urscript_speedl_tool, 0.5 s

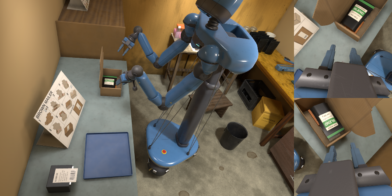R -66 949 1497, -51 76 -39, -85 -40 34, 40. L -36 952 1114, -44 81 38, 84 21 50, 41. Base. Camera 1983, 11 69 72, 99 -16 0

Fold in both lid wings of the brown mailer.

speedl(in_tool([0.030, 0.196, 0.084, 0.46, 0.16, -0.56]), a=5) # right
rq_move(132) # right
speedl(in_tool([0.128, -0.176, 0.087, -0.37, 0.07, 0.70]), a=5) # left
rq_move(133) # left
set_base([0.000, 0.000, 0.000])
